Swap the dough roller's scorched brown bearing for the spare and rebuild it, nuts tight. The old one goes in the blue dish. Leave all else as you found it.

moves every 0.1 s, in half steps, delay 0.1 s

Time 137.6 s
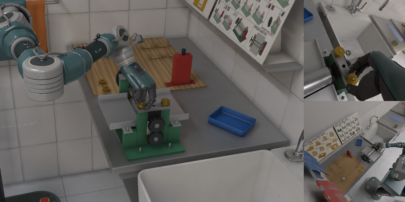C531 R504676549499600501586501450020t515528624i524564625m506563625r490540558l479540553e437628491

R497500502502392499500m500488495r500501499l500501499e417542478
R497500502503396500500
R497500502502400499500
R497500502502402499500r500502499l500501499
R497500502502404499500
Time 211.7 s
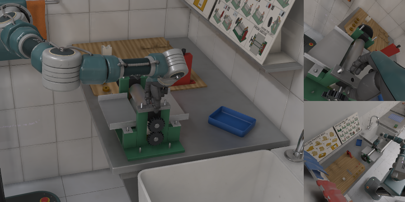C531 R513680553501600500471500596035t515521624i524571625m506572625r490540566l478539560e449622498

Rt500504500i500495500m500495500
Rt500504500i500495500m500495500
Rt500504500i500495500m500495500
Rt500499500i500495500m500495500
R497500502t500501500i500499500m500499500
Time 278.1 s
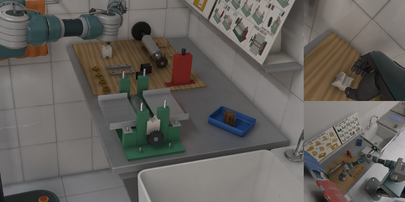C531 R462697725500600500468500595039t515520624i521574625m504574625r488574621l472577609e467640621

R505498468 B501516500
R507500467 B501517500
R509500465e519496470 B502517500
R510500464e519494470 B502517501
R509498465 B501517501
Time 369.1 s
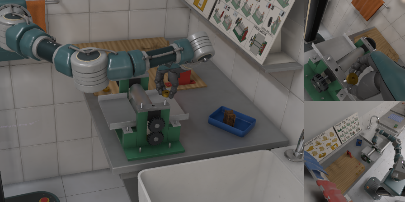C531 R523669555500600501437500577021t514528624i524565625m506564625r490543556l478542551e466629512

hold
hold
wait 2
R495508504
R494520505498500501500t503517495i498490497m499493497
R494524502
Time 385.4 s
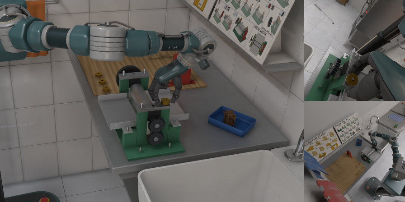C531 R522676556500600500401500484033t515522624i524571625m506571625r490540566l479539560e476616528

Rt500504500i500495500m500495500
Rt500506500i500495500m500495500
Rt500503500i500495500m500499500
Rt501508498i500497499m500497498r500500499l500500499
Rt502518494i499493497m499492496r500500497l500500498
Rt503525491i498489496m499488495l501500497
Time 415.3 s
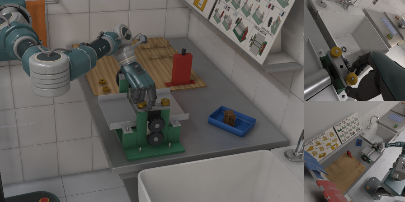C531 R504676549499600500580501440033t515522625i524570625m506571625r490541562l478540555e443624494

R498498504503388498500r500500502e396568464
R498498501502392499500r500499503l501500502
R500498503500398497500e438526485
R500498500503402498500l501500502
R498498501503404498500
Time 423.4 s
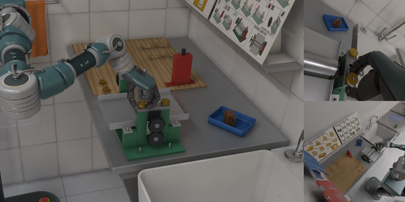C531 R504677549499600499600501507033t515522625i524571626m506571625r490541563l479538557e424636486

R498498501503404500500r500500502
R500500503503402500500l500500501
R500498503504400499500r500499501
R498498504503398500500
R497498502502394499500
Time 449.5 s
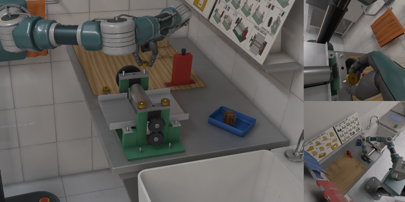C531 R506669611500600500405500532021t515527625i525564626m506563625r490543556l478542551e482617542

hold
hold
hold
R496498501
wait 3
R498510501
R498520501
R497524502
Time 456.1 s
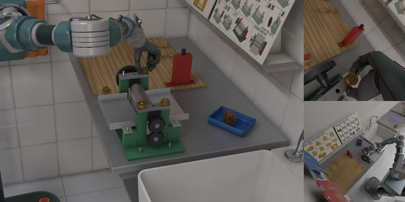C531 R506676610500600499567501574032t515523624i523570625m507571625r490540565l479540558e466608516

R498498501502426499500e507556492
R498498501502426499500e515564503
R497500500500420500500
R496500501500410500500
R495500504502400499500
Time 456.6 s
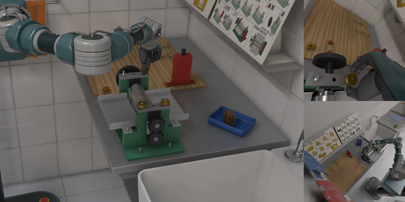C531 R506676610500600499507501600032t515523624i523570625m507571625r490540566l479539559e468620516

R495498504503394500500
R497498502500390500500
R498500501500388500500e547508590
R496500501499388498500
R496500501499388498500e535494597
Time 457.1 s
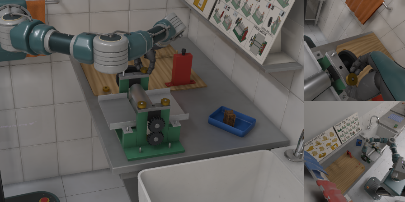C531 R506676611500600501424499565032t515523624i523570625m507571625r490540566l479539559e479625533

R497500500497386500500
R497498500497386500500e520480588
R497498500499388498500e511444580
R497500500498388497500e502428572
R499498498498408497500
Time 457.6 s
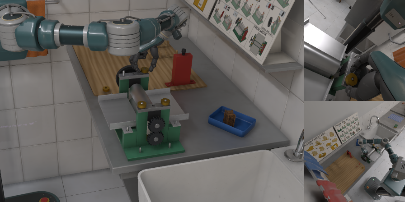C531 R505676611499600502404500472032t515523624i523570625m507571625r490540566l479539559e485620554

R499496498497448500500
hold
hold
hold
Rt500504500i500497500m500495500
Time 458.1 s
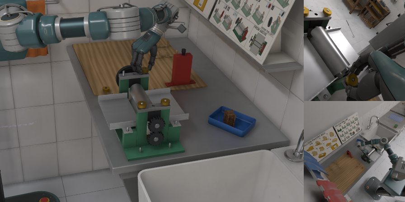C531 R505676610499600500424499435032t515523624i523570625m507571625r490540566l479539559e485614561

hold
Rt500504500i500497500m500495500
Rt500499500i500497500m500495500
Ri500497501m500495500
Ri500497501m500499500
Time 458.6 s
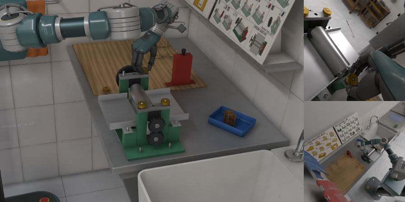C531 R506676611499600500424499435026t515525624i523567625m507565625r490540566l479539559e485614561

Ri500496500
Ri500494500
Ri500494500
Rt501505499i500497499m500497499
Rt501514497i499494497m499493497r500500497l500501498
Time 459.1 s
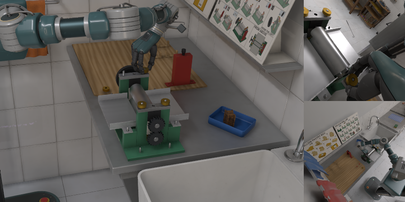C531 R505676610499600500424499435025t515523624i524562626m507564626r490540566l479539559e485614561

Rt502521494i498491496m499490496l501500497
R497500502502512499500t502520494i498490496m499490496r500500497l501501497
R497498502502538499500t501519495i498489497r500500497l501501498e500502490
R497498502500568500500m500490496r500500497l501500498
R497500502499594498500r500500497l500500498e497508460
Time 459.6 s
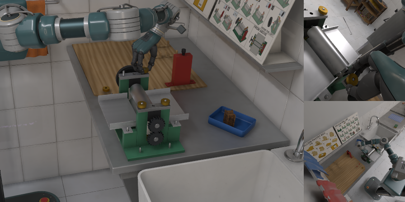C531 R505676610500600500417500444021t515526624i524562625m506563625r490540563l479540556e485614559

R497500502499610498500r500500497l500500498
R500500503500618500500t501520494i498489496m499489496l500500498e483508419
R500500503500620500500t502523493i498488495m499488495r500501497l500501498
R500500503500620500500t502525492i498486495m499486495l500501498e465498400
R500500503502620499500t503526491i498486495m499486494
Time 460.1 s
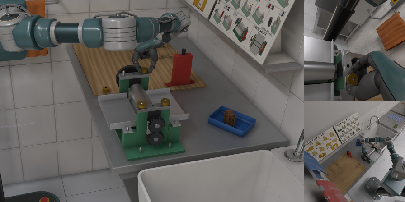C531 R505676611500600499406500534020t515527624i524562625m506563625r490540558l479540553e482616543

R501500502500618497500r499501499l500501499e451484404
R500500500500616497500l500501499
R500500500499608498500
R500500500502600499500t502526491r500501499e457472448
R500500500502586499500
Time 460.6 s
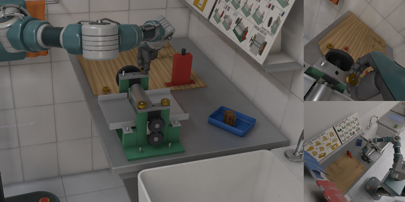C531 R506676611500600499480501598020t515527624i524561625m505563625r490542557l478542551e471612521

R500500500502572499500
R500500500499564498500
R500500500497564500500t500519494i498490496m501489495r500501499e488464501
R497500500497564500500t500522493i498488496m501488495e496490498
R497500500498564501500m500488495e504518495
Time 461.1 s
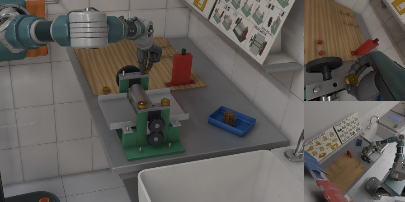C531 R506676611500600500544500590020t515527624i524561625m506563625r490542556l478542551e465603517

R499500498500566500500t501518495i498491497m499490496e510534497
R499500498499576498500t502520494i498490496m499489495e521544507
R499500498497592500500t502522493i497489496m499487495e535542529
R499500498497606500500t503526491i497486495m499485494
R499500498497616500500
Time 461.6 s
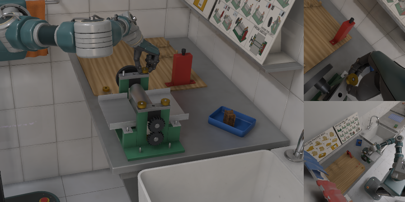C531 R506676611500600500590500545020t514527624i524562625m507563625r490543555l478542551e469610519

R497500500497620500500e551478605
R497500500497620500500t502527491m499486494e544474615
R496498498497620500500e535478610
R496500498497618500500e526488602
R494500499498618501500e514476596
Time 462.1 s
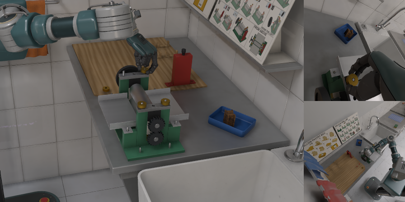C531 R506676611500600500584500445020t515526624i524561625m506562625r490543555l478542551e480606544

R494500499498618501500e503466589
R494500499497598500500e497466571
R496498501497554500500
R496498501500518500500
Rt502524492i498489496m500487494
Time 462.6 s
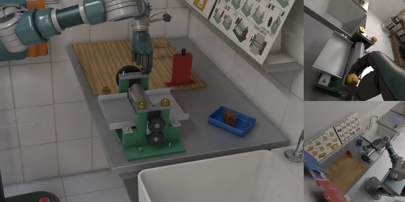C531 R506676611500600499513499401020t514527624i524561625m506563625r490543555l478542551e481599563

Rt502527491i498488496m500486494
R496500501500496500500t501516496i499493498m500492497
R496500501500494500500t500502500i500499500m499499500
R496500501500488500500t500499500i500501500m499501500
R497500502500478500500t500499500i500501500m499502500
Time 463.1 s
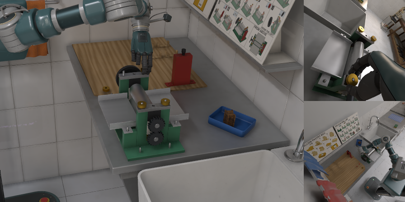C531 R506676610500600500514500401021t515525624i524561625m507563625r490543555l478542551e481599563

R497500502500454500500t499499500i499502500m500502500
R498500501500422500500t499498500i499502500m500503500e490482465
R498498501502398499500t499495500i499508500m500506500r500499502l500499501
R498498501503390500500t500497500r500498506l501498505
R498498501503390500500t501500500r500498504l500498504e477496412
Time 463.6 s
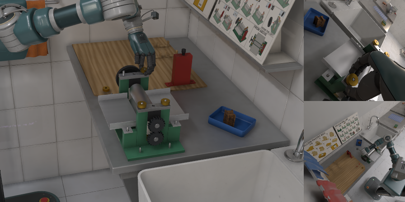C531 R506676611500600500560500420029t514522625i523566626m506567625r490543556l478542551e480597556

R498498501502388499500t501502500i500501500r500500505l501498504
R495498504502388499500r500499505l501498503e471534388
R497500502502388499500
R498500501503392500500r500499503l500500502
R498498501503398500500r500500502
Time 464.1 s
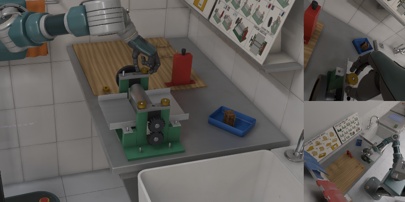C531 R506676611500600499600500507033t515522624i523571626m506571626r490540564l479538557e473601530

R497498502503406500500e463526433
R498498501503416500500l500500501
R500498503503424500500
R500498503504428499500l500500501
R500498503503428498500e499544483
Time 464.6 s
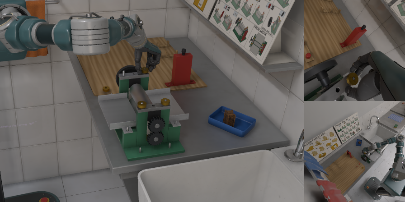C531 R506676610499600499564501577033t515522624i523571626m506571626r490540566l479538559e465607516

R500498500502428499500e508562491
R498500501500424500500e517570502
R498498501500414500500e527570522
R496498501500402500500
R496500501503392500500
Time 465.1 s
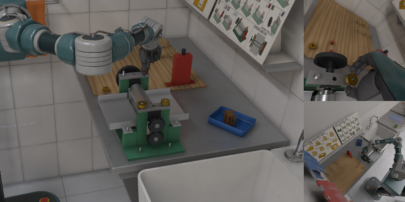C531 R506676611500600499502501600033t515522624i523571626m506571626r490540566l478539559e469621516

R497498502503388500500
R497500502500388500500
R497500502499388498500e548500597
R496500501499388498500e542486599
R497498500499386498500
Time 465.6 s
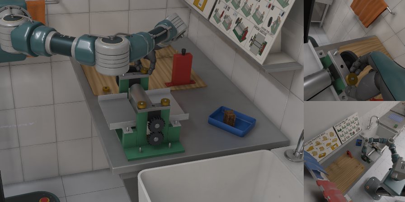C531 R506676611500600501419499559033t515522624i523571626m506571626r490540566l478539559e480627534

R497500500499386498500e526486592
R497500500496388498500e519464589
R497498500498388497500e509434579
R499498498498390497500e502434567
R499496498496424498500
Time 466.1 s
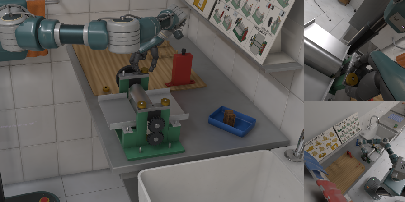C531 R505676611499600502407500464033t515522624i523571626m506571626r490540566l478539559e485619556

R499498498497466500500e499482521
hold
hold
Rt500502500i500497500m500498500
R497498502t500505500i500494500m500495500
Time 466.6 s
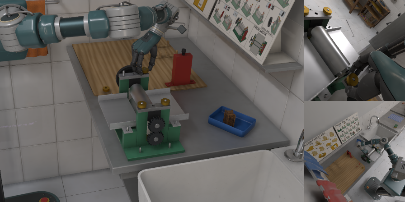C531 R506676610499600500424500435033t515522624i523571626m506571626r490540566l478539559e485613561

Rt500505500i500494500m500495500
Rt500505500i500494500m500494500
Rt499500500i500498500m500494500
Rt500504499i500497499m500498499
Rt501515496i499492497m500494497r500500498l501501498
Rt502522493i499489496m500492495r500500497
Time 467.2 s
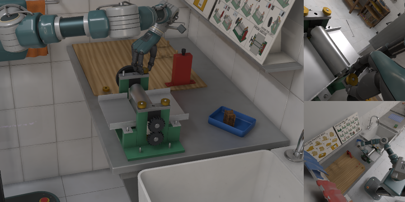C531 R505676611499600500424500435024t515525625i524565626m506565626r490540566l478539559e485613561

Rm500491496l501501497
R496498501499522498500t502521494i498489497m500490496r500500497
R497498500499548498500r500500497l500500498
R497498500500580500500t502521493r500500497l500500498e499510470
R496498501500602500500t503523492i498488496m500489495r500500497l500500498
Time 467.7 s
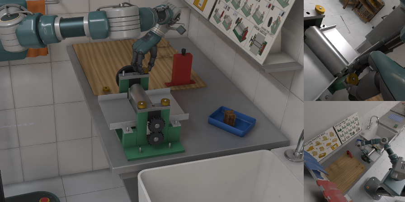C531 R506676611500600500415500448021t515528624i524564625m506565625r490540562l479540556e485614559

R497498502500616500500t504526491i498486496m499487495r500500497l500501498e489508430
R497498502500620500500t504528490i498485495m499486494l500501498
R497498502500620500500r500501498l500501498e472500405
R497498502502620499500l500501498
R498498501500618497500t505527490r499501498e455492400
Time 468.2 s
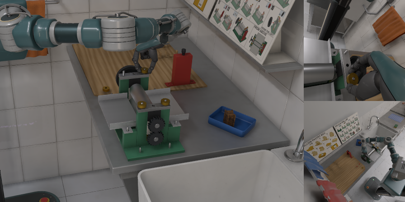C531 R506676611500600499409500542020t514529624i525563626m505564625r490540558l479541553e481615541

R498498501500618497500e449486405
R498498501500614500500
R498498501502606499500r500502499e453472440
R498498501502594499500
R498498501500578497500
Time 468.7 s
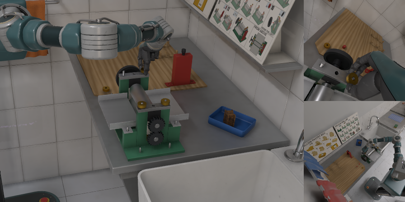C531 R506676611499600499487501599019t516529624i525563626m505564625r490542556l478542551e470611520

R498498501500566500500e478456492
R498498501500560500500
R497498502500560500500i496484494m500489495e489464506
R497498502499562498500e497496500
R497498502497562500500e506520495
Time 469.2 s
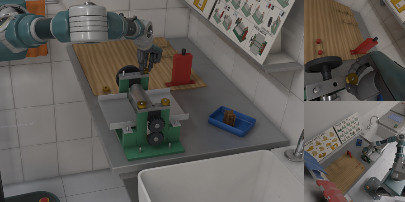C531 R506676610500600500546500589019t516529624i525563626m505563625r490543556l478542551e464600518

R498498501500562500500e511536494
R498498501500572500500e521548504
R500498500497592500500e535540529
R500498500497606500500
R498498501499614498500
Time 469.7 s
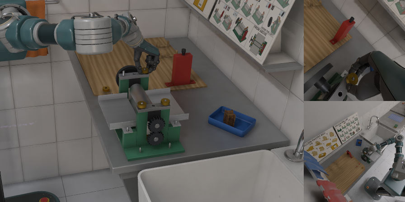C531 R506676610499600500590501544020t517528624i524563626m505563624r490543556l478542551e469608520

R500498500499618498500t501528489m501490496e547474603
R500498500497620500500
R500498500496622501500e534478613
R500498500496622501500
R497498500497620500500e517492591
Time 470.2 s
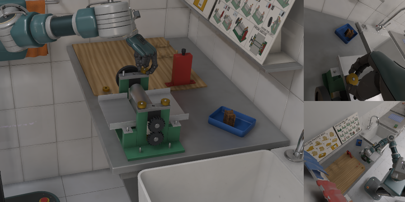C531 R506676611500600501584500446020t514528624i524563625m506563625r490543556l478542551e480604545

R496498498498620501500e505476582
R496498498498600501500t506528489i497486495m500488495e499470567
R497498500498556501500
hold
hold
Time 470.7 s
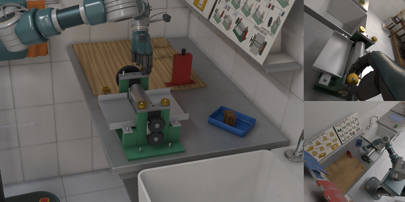C531 R506676611500600500513500401020t514528624i524563625m507564625r490543556l478542551e482600563

Rt506529490
Rt503516496i498492498m500494498
R497496500500496500500t500502500i500499500m500499500
R497496500500488500500t500499500i500501500m500501500
R497498500500478500500t500499500i500501500m500502500
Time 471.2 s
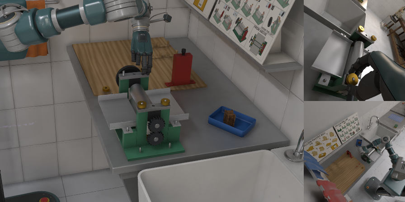C531 R506676611500600500513500401022t514527624i524563626m507564625r490543556l478542551e482600563

R498498501500456500500t500499499i500502499m500502499
R498498501500424500500t499499500i500503500m500503500e490484465
R497498500502398499500t500497499i500506500m500505500r500499502l500499502
R496498501503390500500r500498506l500499503e481486426
R496500501501388502500i499504500r500499505l501497504
